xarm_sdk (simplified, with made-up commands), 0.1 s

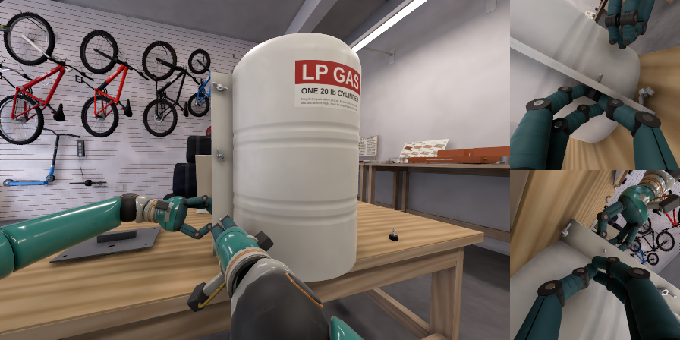R 511 98 704, 91 39 -10, -15 57 81, 0, tips 0 -5 145, 12 4 146, -12 4 146. L 598 157 704, 9 -99 -13, -48 7 -88, 1, tips 0 11 143, 12 -19 147, -12 6 141. Base. Head 6 3. Camera 174 10 853, 99 11 -5, 11 -99 0
right.set_servo_cartesian([511.0, 98.4, 703.9, 97.3, 35.4, 117.6])
right.set_gripper_position(0)
right.move_thumb(0.0, -4.9, 144.7)
right.move_index(11.5, 4.1, 145.8)
right.move_middle(-11.5, 4.0, 145.8)
left.set_servo_cartesian([598.4, 156.6, 704.4, -98.2, -27.6, -170.7])
left.set_gripper_position(4)
left.move_thumb(0.0, 11.0, 143.4)
left.move_index(11.5, -18.9, 147.1)
left.move_middle(-11.5, 5.5, 140.6)
base.move(0.0, 0.0, 0.0)
head.move(6.4, 2.7)

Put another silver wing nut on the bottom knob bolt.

right.set_servo_cartesian([510.9, 98.4, 703.9, 97.3, 35.4, 117.6])
right.move_thumb(0.0, -2.0, 143.3)
right.move_index(11.5, 1.4, 144.6)
right.move_middle(-11.5, 1.6, 144.5)
left.set_servo_cartesian([598.2, 156.0, 704.4, -98.3, -28.2, -172.5])
left.set_gripper_position(0)
left.move_thumb(0.0, -9.0, 133.4)
left.move_index(11.5, 11.0, 132.7)
left.move_middle(-11.5, 13.6, 135.6)
base.move(0.1, -0.2, 0.0)
